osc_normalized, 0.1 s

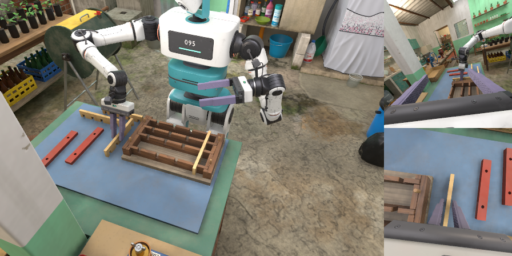R 482 -195 908, 30 1 -95, 5 -100 0, 26. L 390 148 1172, 42 -90 -14, -90 -39 -19, 128. Base. Camera 1097 391 1701, -68 -27 -68, -38 92 2

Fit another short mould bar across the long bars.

[-0.002, 0.001, -0.009, 0.000, 0.000, 0.000, 0.59, 0.000, 0.000, 0.000, 0.000, 0.000, 0.000, -1.00, 0.000, 0.000, 0.000]
